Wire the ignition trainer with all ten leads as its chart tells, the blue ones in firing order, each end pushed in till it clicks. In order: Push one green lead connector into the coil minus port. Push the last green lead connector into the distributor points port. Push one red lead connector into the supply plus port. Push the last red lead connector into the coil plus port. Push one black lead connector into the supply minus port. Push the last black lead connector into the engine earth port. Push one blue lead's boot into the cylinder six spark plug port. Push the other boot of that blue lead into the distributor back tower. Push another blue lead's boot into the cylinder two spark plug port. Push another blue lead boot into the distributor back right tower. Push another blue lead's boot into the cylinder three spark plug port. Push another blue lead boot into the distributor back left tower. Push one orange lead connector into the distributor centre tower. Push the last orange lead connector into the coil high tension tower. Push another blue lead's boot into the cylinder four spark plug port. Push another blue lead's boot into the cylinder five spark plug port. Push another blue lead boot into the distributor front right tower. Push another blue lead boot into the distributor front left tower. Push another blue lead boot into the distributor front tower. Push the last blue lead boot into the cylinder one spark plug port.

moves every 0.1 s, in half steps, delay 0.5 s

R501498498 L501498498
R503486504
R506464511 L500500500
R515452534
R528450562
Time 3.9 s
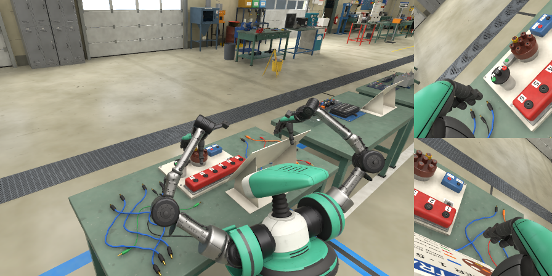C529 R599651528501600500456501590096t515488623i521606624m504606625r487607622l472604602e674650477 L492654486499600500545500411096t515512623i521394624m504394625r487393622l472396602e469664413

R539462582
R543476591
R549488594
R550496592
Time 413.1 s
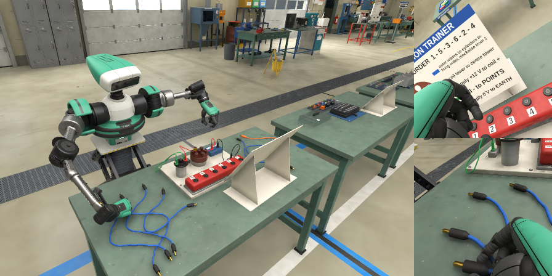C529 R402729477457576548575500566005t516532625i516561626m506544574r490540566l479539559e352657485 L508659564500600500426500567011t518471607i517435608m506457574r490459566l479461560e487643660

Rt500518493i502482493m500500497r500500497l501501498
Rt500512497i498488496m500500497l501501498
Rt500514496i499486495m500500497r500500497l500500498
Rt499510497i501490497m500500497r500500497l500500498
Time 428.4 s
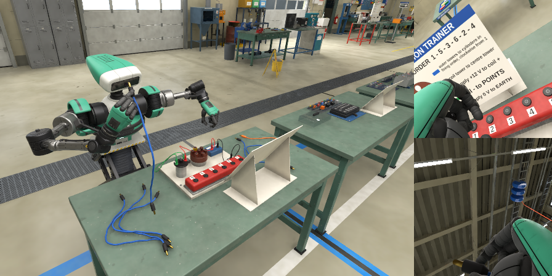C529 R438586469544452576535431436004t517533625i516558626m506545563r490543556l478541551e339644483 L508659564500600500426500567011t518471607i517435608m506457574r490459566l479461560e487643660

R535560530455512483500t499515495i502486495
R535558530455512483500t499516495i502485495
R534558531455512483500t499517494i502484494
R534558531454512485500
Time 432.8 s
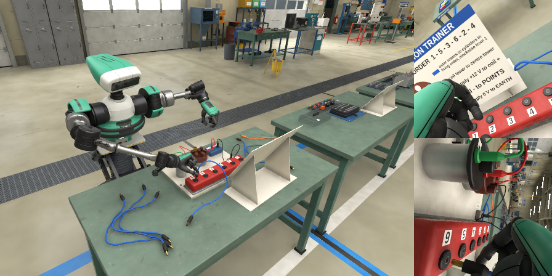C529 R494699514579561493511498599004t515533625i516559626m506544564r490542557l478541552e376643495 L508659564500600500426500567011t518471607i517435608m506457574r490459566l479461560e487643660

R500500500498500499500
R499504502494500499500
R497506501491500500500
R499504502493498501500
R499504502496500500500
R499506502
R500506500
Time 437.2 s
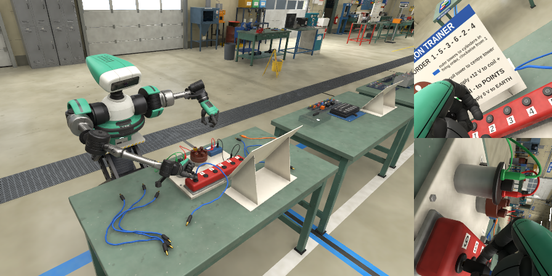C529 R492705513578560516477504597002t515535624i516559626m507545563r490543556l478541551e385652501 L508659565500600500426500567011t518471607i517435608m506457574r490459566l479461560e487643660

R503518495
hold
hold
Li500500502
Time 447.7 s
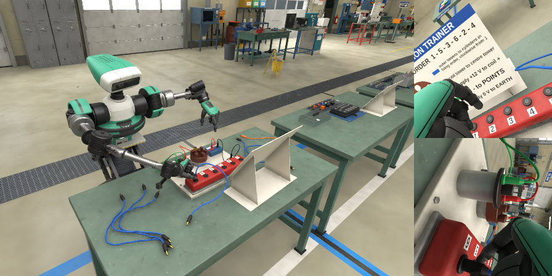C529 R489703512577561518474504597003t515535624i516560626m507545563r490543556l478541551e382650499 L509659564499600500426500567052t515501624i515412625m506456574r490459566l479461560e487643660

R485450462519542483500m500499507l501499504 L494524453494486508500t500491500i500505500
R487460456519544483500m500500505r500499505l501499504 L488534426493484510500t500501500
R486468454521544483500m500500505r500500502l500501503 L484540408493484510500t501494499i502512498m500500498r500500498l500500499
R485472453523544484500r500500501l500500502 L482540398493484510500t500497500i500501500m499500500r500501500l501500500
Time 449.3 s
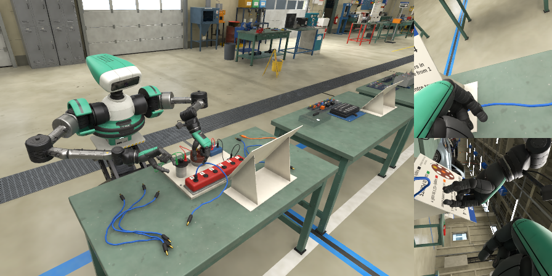C529 R463665473576542451565449557015t515526624i515568625m507543574r490540566l478539560e326653484 L497677503488599488412495546016t515475624i515432625m506456574r490460566l479461560e492639605

R429472462530534497500 L486574418493494501500
R428472466531532499500 L487582425491494500500
R427474468533532500500 L488586437492494498500
R425474471534534503500 L493582472492496498500e473536474
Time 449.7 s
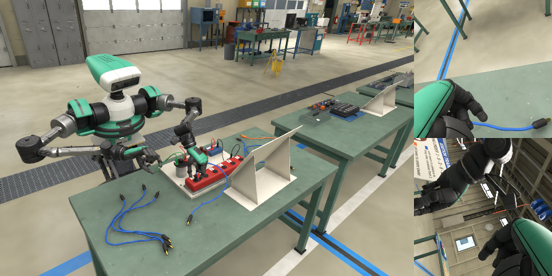C529 R448659463563551441574437525015t515526624i515568625m507543574r490540566l478539560e315653486 L493686481489598484409496542016t515475624i515431625m506456574r490460566l479461560e483643585

R423478475536532504500 L499570506
R425480485535530505500 L505546527496498498500
R427482490537530506500 L504528529
R427486495538530509500 L503512517
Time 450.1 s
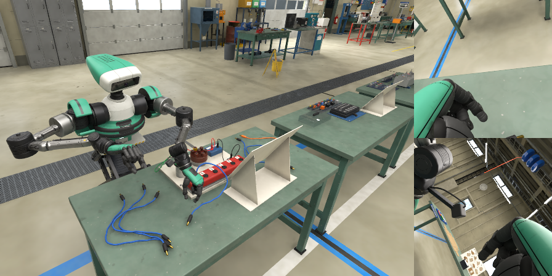C529 R432654455549564441575434491015t515526624i515568625m507543574r490540566l478539560e306650490 L490703465489597479408498539016t515475624i515431625m506456574r490460566l479461560e470652571

R427490496540530510500
R428494503541528512500
R430496509542526515500
R430498513542526520500e497484501
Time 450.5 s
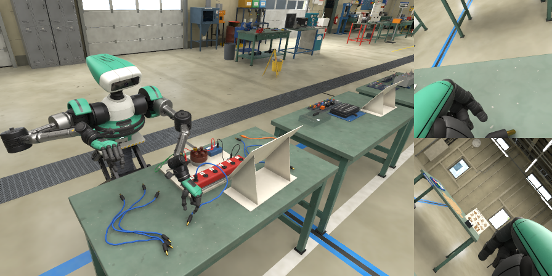C529 R415650452535580451570443457015t515526624i515568625m507543574r490540566l478539560e298646494 L490714468490597476407500538016t515475624i515431625m506456574r490460566l479461560e473656574

R432500517541524521500e503484499
R440500516536520522500e506488496
R448502513531514519500e507494494
R460500510520510514500e500496500 L500498500
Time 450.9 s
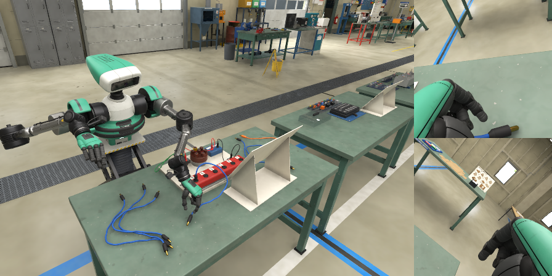C529 R399650453520594472562466429015t515526624i515568625m507543574r490540566l478539560e295644496 L490715468490597476407500538016t515475624i515431625m506456574r490460566l479461560e474657575

R471500506509506509500
R484500506
R495500502
hold
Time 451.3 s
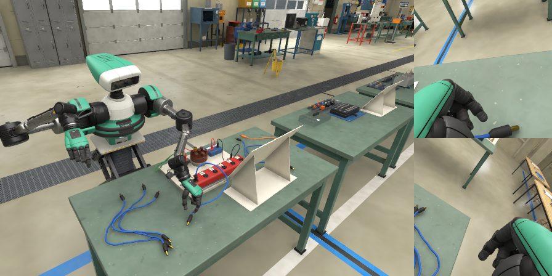C529 R385650458504600497553495415015t515526624i515568625m507543574r490540566l478539560e295642496 L490715469490597476407500538016t515475624i515431625m506456574r490460566l479461560e473656574

L500500500
hold
hold
hold
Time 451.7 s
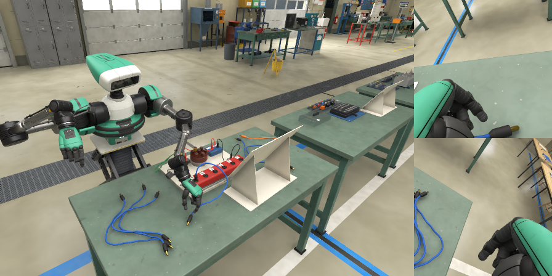C529 R380650460501600501551500414015t515526624i515568625m507543574r490540566l478539560e294642497 L490715469490597476407500538016t515475624i515431625m506456574r490460566l479461560e473656575

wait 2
L502500501t500503500i500497500
L502506501
L500510500
L501512498503498499500
L501510498
L501510498
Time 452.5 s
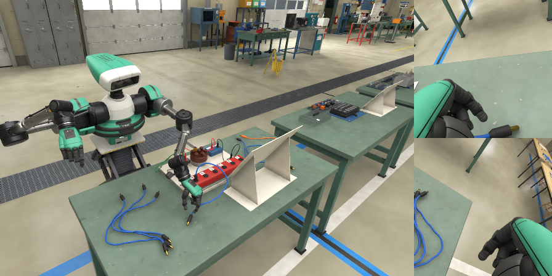C529 R380650459500600501551500414015t515526624i515568625m507543574r490540566l478539560e294642497 L490715469490597476407500538016t515475624i515431625m506456574r490460566l479461560e473656575

L503512499
L503512499
L501510498503498499500
L499510497
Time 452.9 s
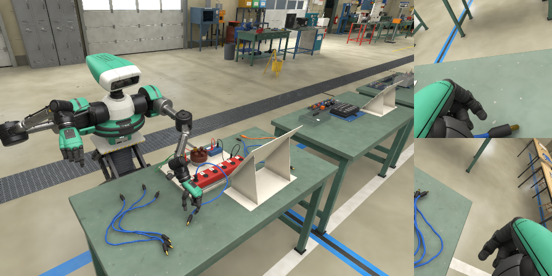C529 R380650459500600501551500414015t515526624i515568625m507543574r490540566l478539560e294642497 L491717468491597477407500537020t515478624i516429625m506456574r490460566l479461560e472657573

L499510497
R499500502 L499510497
L499510497
L498512499
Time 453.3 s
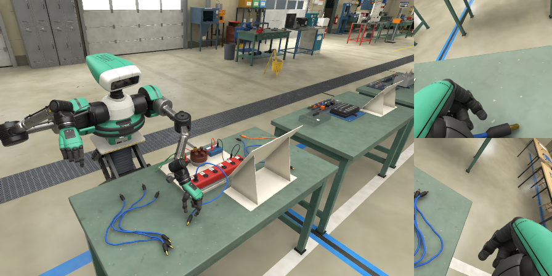C529 R380650459500600501551500414015t515526624i515568625m507543574r490540566l478539560e294642497 L491720468491597477407500537020t515478624i516429625m506456574r490460566l479461560e470659572

L498512499
L499512497
hold
L500502500
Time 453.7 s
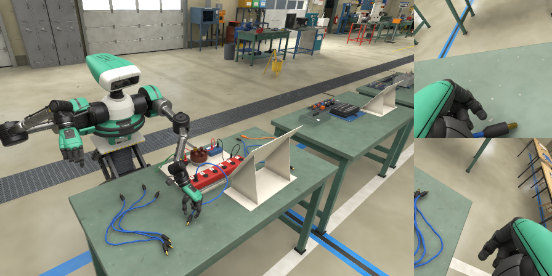C529 R380650459500600501551500414015t515526624i515568625m507543574r490540566l478539560e294642497 L491722467491597478407500536020t515478624i516429625m506456574r490460566l479461560e469660571

hold
hold
Lt500499500
Lt500495500i500504500
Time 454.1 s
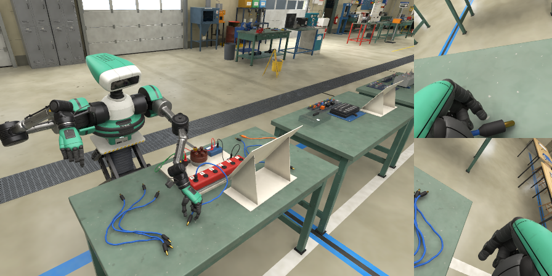C529 R380650459500600501551500414015t515526624i515568625m507543574r490540566l478539560e294642497 L491725467491597478407500536020t515478624i516429625m506456574r490460566l479461560e468661571

hold
Lt500496500
Lt500496500i500504500
Li500504500
Lt500496500i500504500
Lt500496500i500504500
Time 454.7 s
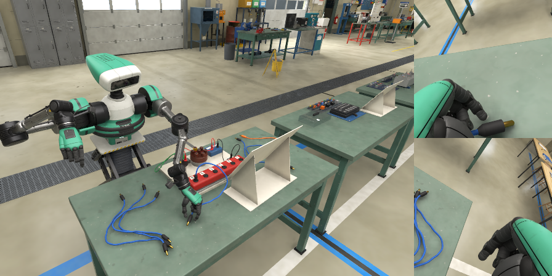C529 R380650459500600501551500414015t515526624i515568625m507543574r490540566l478539560e294642497 L491725467491597478407500536016t515474624i516431625m506457574r490460566l479461560e468661571

Li500504500
Lt500496500i500505500
Lt499496500i500505500
Lt499500500i500501500
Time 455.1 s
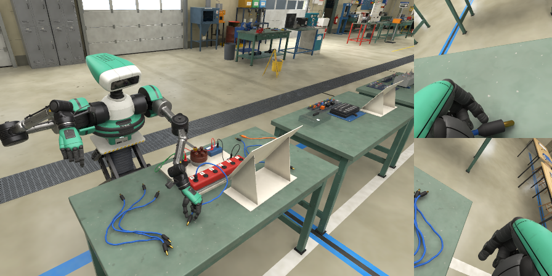C529 R380650459500600501551500414015t515526624i515568625m507543574r490540566l478539560e294642497 L491725467491597478407500536009t515470624i516435625m506457574r490460566l479461560e468661571

Lt500494498i501506498m500500499r500500499l500500499
Lt502489496i502512496m500500497r500500497l500500497
Lt502485494i502515494
Lt502486495m500500497r500500497
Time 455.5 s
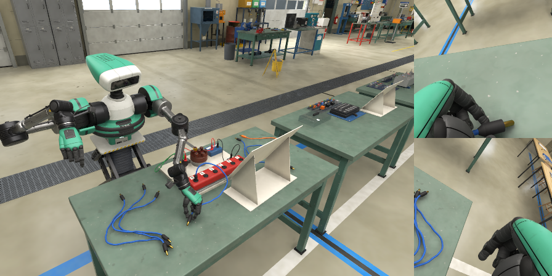C529 R380650459500600501551500414015t515526624i515568625m507543574r490540566l478539560e294642497 L491725467491597478407500536004t515467625i516439626m506457574r490460566l479461560e468661571

Lt502485495i503515494m500500497r500500497l501500498
Lm500500497l501500498
Lt502484495i503515495m500500497r500500497l501500498
Ll500500498
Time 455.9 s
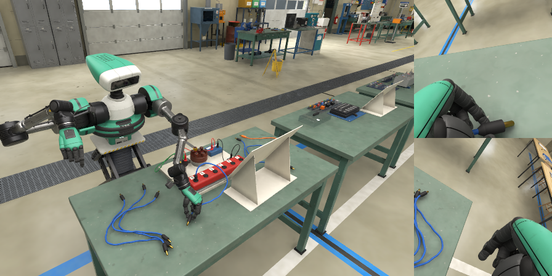C529 R380650459500600501551500414015t515526624i515568625m507543574r490540566l478539560e294642497 L491725467491597478407500536002t515465624i516441625m506456572r490460564l479461557e468661571

Lt501493498i501507498r500500499l500500499
Lt500501500i499501500m500500502r500500501l500500501
Lt500502500i499500499m500500502
Lt500502500i499499499
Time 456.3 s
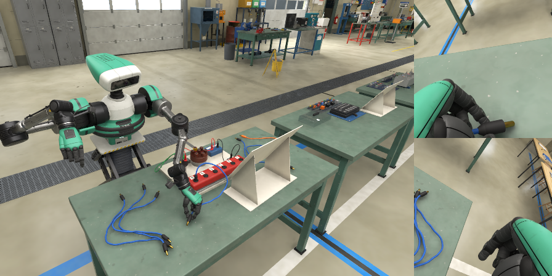C529 R380650459500600501551500414015t515526624i515568625m507543574r490540566l478539560e294642497 L491725467491597478407500536001t516465624i517442625m507456568r490460561l480461555e468661571

Lt500502499i500498499
Lt500503500i500497500
Lt500509500i500490500m500500502r500500502l500500502
Lt500508501i499491501
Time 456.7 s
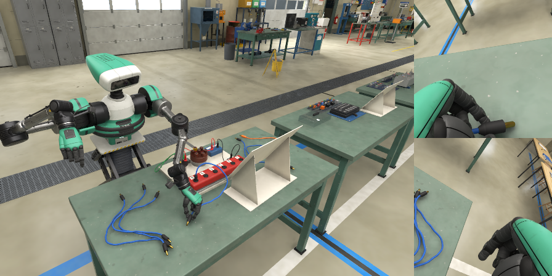C529 R380650459500600501551500414015t515526624i515568625m507543574r490540566l478539560e294642497 L491725467491597478407500536004t515467624i516440626m507456569r491460561l479461555e468661571

Lt500506501m500500502
Lt500503500i499497500m500500502r500500502l500500502
Lm500500502
Lt500501500i500499500r500500502l500500502
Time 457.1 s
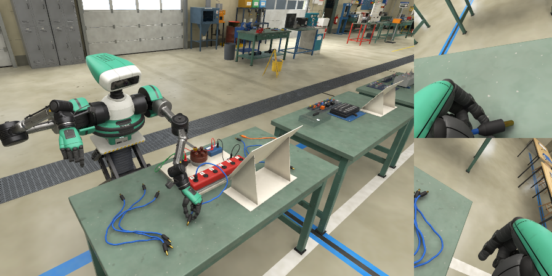C529 R380650459500600501551500414015t515526624i515568625m507543574r490540566l478539560e294642497 L491725467491597478407500536010t515471624i516436625m507456570r491460562l479461556e468661571

L500498500m500500502r499500502
L499496502
L499494502
hold
hold
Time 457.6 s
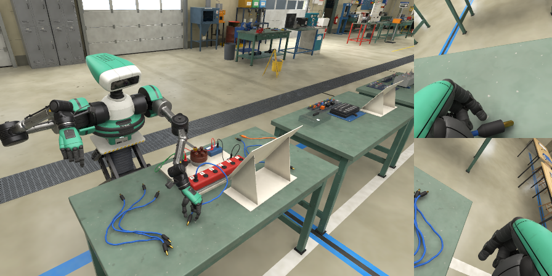C529 R380650459500600501551500414015t515526624i515568625m507543574r490540566l478539560e294642497 L491725467491597478407500536020t515477624i515429625m507456573r491460565l479461559e468661571

hold
L500500500t500495500i500505500
hold
Lt500495500i500505500
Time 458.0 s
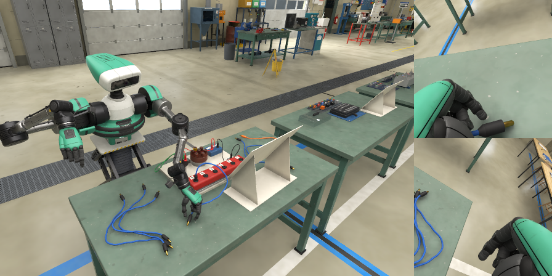C529 R380650459500600501551500414015t515526624i515568625m507543574r490540566l478539560e294642497 L491724467491597478407500536021t515478624i515428625m507456574r490460566l479461559e468661571

Lt500496500i500505500
Lt500496500i500505500
Lt500496500i500505500
Lt500496500i501506500
Lt500496500i501506500
Lt499500500i500502500
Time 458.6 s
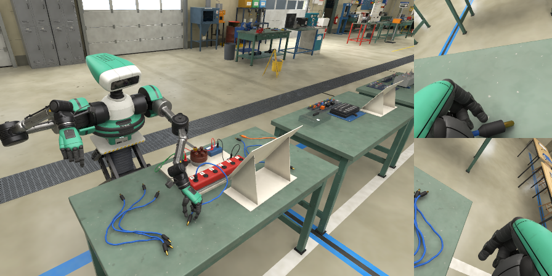C529 R380650459500600501551500414015t515526624i515568625m507543574r490540566l478539560e294642497 L491724467491597478407500536013t515473624i515433626m507456574r490460566l479461559e468661571

Lt500492498i501508497m500500499r500500499l500500499
Lt501484494i502516493m500500497r500500497l501500497
Lt503478492i504520491
Lm500500497r500500497
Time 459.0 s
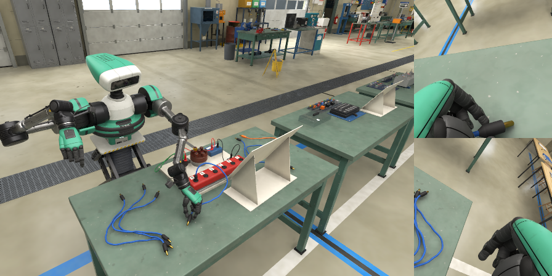C529 R380650459500600501551500414015t515526624i515568625m507543574r490540566l478539560e294642497 L491724467491597478407500536006t515469625i516439626m507456574r490460566l479461559e468661571

Lm500500497r500500497l501500498
Li501519492m500500497l501500498
Lt502480493m500500497r500500497l500500498
Lm500500497r500499497l500500498
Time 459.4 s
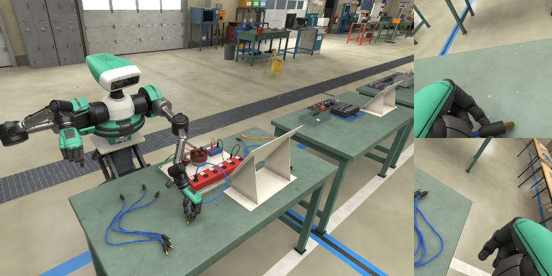C529 R380650459500600501551500414015t515526624i515568625m507543574r490540566l478539560e294642497 L491724467491597478407500536003t515467624i516442625m507456573r490460564l479461558e468661571

hold
Li500520492m500500497r500499497l500499498
Lm500500497l500500498
Lt503486495i499515494m500500499r500499500l501500500
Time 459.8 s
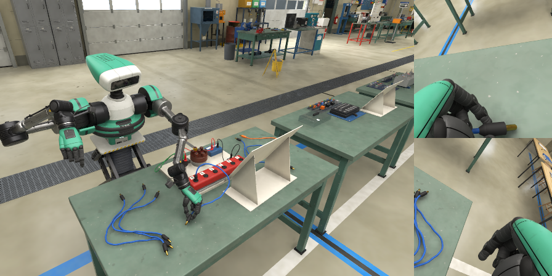C529 R380650459500600501551500414015t515526624i515568625m507543574r490540566l478539560e294642497 L491724467491597478407500536002t515466624i520442625m507456569r490460561l479461555e468661571

Lt502498499i495502498m500501505r500500504l501501502
Lt502509501i494489500m499499507r500498506l500501505
Lt502512501i496487500m499499507r500501507
Lt502512501i497486500m500500502l500500503
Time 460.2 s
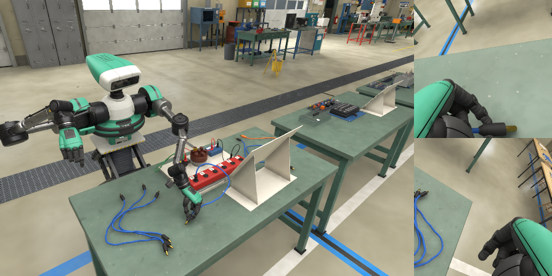C529 R380650459500600501551500414015t515526624i515568625m507543574r490540566l478539560e294642497 L491724467491597478407500536002t513466624i521442625m507456565r490459558l478460553e468661571

Lt501506500i499494500m500500502r500501503
Lt500501500m500500502l501500502
Lm500500502
L500498500i500501500
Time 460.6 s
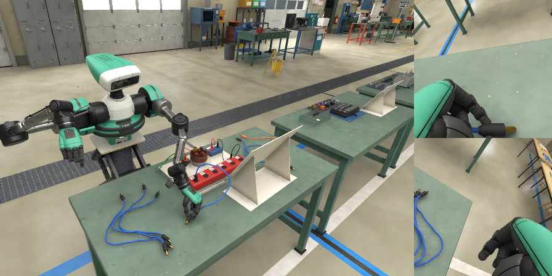C529 R380650459500600501551500414015t515526624i515568625m507543574r490540566l478539560e294642497 L491724467491597478407500536009t514470624i516437625m506456570r490459562l479461556e468661571

L502496501m500500501l500500501
L499494502i500501500
L499496502
hold
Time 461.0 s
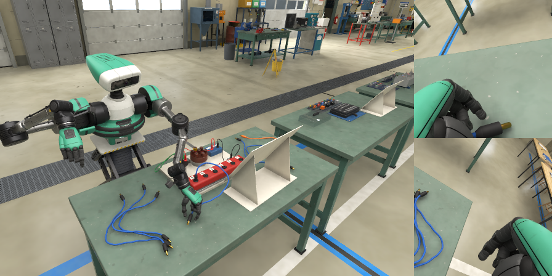C529 R380650459500600501551500414015t515526624i515568625m507543574r490540566l478539560e294642497 L491724467491597478407500536022t515478624i515428625m506456573r490460566l479461559e468661571

hold
L501502503501498498500
L502502505503494499500t500497500i500502500
L500502504t500495500i500504500
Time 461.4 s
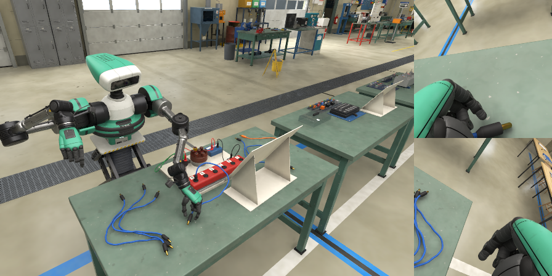C529 R380650459500600501551500414015t515526624i515568625m507543574r490540566l478539560e294642497 L491723467491597478407500536021t515478625i515428625m506456574r490460566l479461559e468661571

Lt500495500i500504500
Lt500495500i500505500
Lt500495500i500505500
Lt500495500i500505500
Lt500496500i500505500
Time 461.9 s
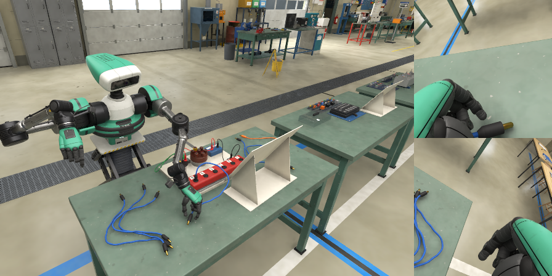C529 R380650459500600501551500414015t515526624i515568625m507543574r490540566l478539560e294642497 L491724468492597479406500534019t515476625i515429625m506456574r490460566l479461560e468661571

Lt500495500i500505500
Lt500495500i501505500
Lt500497499i500504499
Lt501489496i502511496m500500498r500500498l500499498
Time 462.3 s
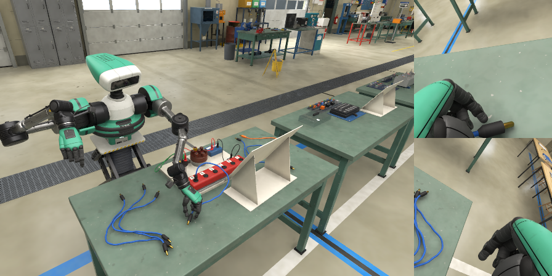C529 R380650459500600501551500414015t515526624i515568625m507543574r490540566l478539560e294642497 L491724468492597479406500534010t515470625i515435625m506456574r490460566l479461560e468661571

Lt502481493i503518493m500500497r500500497l501500497
Lt502478492i503519492m500500497l501500497
Li503519493m500500497r500500497l501499497
Lt503479492m500500497r500500497l501500498
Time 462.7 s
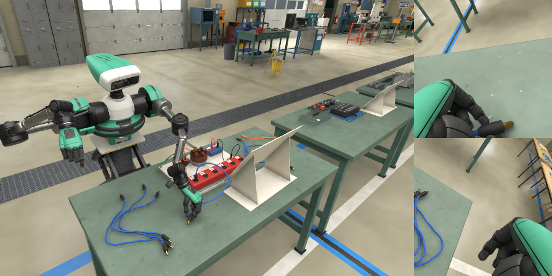C529 R380650459500600501551500414015t515526624i515568625m507543574r490540566l478539560e294642497 L491724468492598479406500534005t515467625i516438626m506456574r490460566l479461560e468661571

Lm500500497l500500498
Lm500500497r500500497l500500498
L500494500
L500472500i503520492m500500497r500499497l500499498
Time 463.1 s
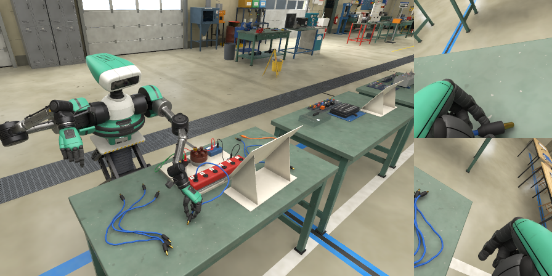C529 R380650459500600501551500414015t515526624i515568625m507543574r490540566l478539560e294642497 L491724468492598479406500534003t515466624i516441625m506456571r490460563l479461557e468661571

L501446503
L501418507e525458512
L503396512501502498500m500500497r499499498l500499499e530448516
Re499496502 L503388521502506496500e534446527
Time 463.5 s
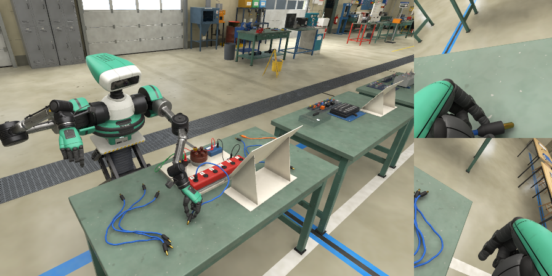C529 R380650459500600501551500414015t515526624i515568625m507543574r490540566l478539560e294642497 L491724468492598479406500534003t515465624i516440625m506456568r490460560l479460554e468661571

L503390530501510494500e536446537
L504398539500520487500e541450548
L503408546500532480500t504479492r500498499l500499499e544456561
L505424551501538474500e545464570
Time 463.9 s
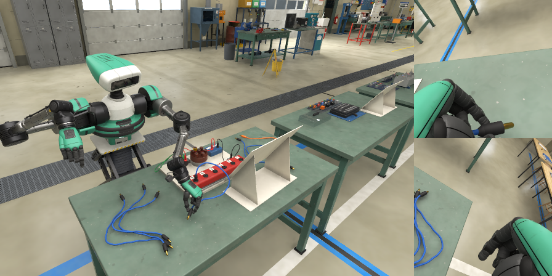C529 R380650459500600501551500414015t515526624i515568625m507543574r490540566l478539560e294642497 L491711469493597479406500534003t515465624i516440625m507456565r491459558l479460552e473653573

L505434555502540472500e541466577
L505450560502542472500
L505458564499542473500
L505468569499542473500
